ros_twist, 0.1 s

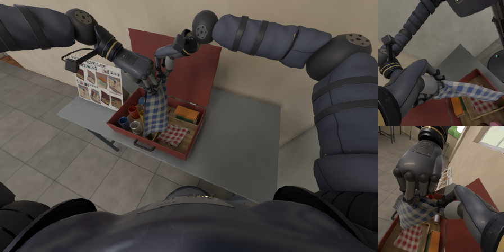R 542 76 412, -10 26 -96, 53 83 17, 0, tips 17 44 124, 25 50 126, 6 46 124, -10 43 56, -22 42 51. L 469 113 413, 9 -24 -97, 46 87 -17, 0, tips 13 -41 124, 24 -47 124, 7 -53 126, -10 -43 56, -22 -42 51. Base. Head -3 58. Camera 119 -3 727, 53 -3 -85, -5 -100 0

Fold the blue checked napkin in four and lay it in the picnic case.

right_twist: {linear: {x: -0.003, y: 0.011, z: 0.007}, angular: {x: 0.01, y: -0.05, z: 0.02}}
right_gripper: {position: 0.000}
right_thumb: {thumb_x: 0.000, thumb_y: 0.000, thumb_z: 0.000}
right_index: {index_x: 0.000, index_y: 0.000, index_z: 0.000}
right_middle: {middle_x: 0.000, middle_y: 0.000, middle_z: 0.000}
right_ring: {ring_x: 0.000, ring_y: 0.000, ring_z: 0.000}
right_little: {little_x: 0.000, little_y: 0.000, little_z: 0.000}
left_twist: {linear: {x: 0.000, y: 0.007, z: -0.001}, angular: {x: 0.00, y: 0.00, z: 0.00}}
left_gripper: {position: 0.000}
left_thumb: {thumb_x: 0.000, thumb_y: 0.000, thumb_z: 0.000}
left_index: {index_x: 0.000, index_y: 0.000, index_z: 0.000}
left_middle: {middle_x: 0.000, middle_y: 0.000, middle_z: 0.000}
left_ring: {ring_x: 0.000, ring_y: 0.000, ring_z: 0.000}
left_little: {little_x: 0.000, little_y: 0.000, little_z: 0.000}
cmd_vel: {linear: {x: 0.000, y: 0.000}, angular: {z: 0.00}}
head: {pan: 0.00, tilt: 0.00}
